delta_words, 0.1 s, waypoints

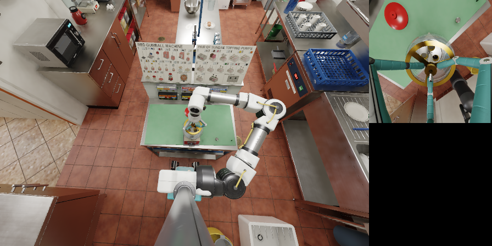R 59 835 339, 0 100 -1, 19 -1 -98, 34, tips 0 -22 167, 20 12 167, -21 11 167. Base. Camera 2027, 0 92 40, 100 0 0

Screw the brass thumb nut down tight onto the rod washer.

R left 1 near 1 ccw 53 close 1t500499500i500500500m500500500 B500501500
